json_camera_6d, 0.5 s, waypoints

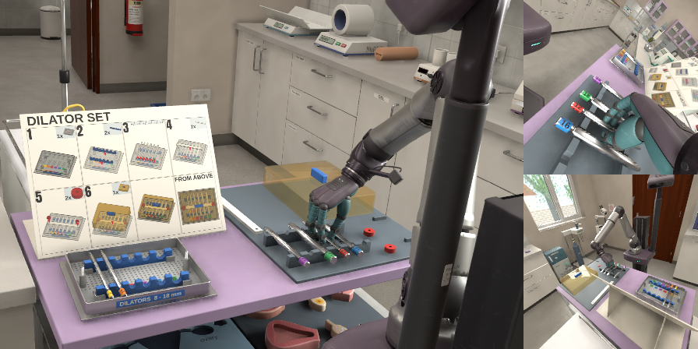R 142 137 1444, -14 93 33, -86 4 -51, 12, tips 15 33 125, 24 60 126, 6 60 126, -10 40 66, -21 39 60. Base. Camera 679, 8 -93 -36
{"arm": {"position": [0.142, 0.137, 1.444], "rotation": [0.487, 0.355, -0.798, -0.862, 0.044, -0.506], "gripper": 0.012, "thumb": [0.015, 0.033, 0.125], "index": [0.024, 0.060, 0.126], "middle": [0.006, 0.060, 0.126], "ring": [-0.010, 0.040, 0.066], "little": [-0.021, 0.039, 0.060]}, "base": [0.000, 0.000, 0.000]}

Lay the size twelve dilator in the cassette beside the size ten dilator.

{"arm": {"position": [0.142, 0.137, 1.444], "rotation": [0.487, 0.355, -0.798, -0.862, 0.045, -0.505], "gripper": 0.000, "thumb": [0.016, 0.047, 0.121], "index": [0.023, 0.050, 0.124], "middle": [0.006, 0.053, 0.123], "ring": [-0.010, 0.040, 0.064], "little": [-0.021, 0.039, 0.058]}, "base": [0.000, 0.000, 0.000]}
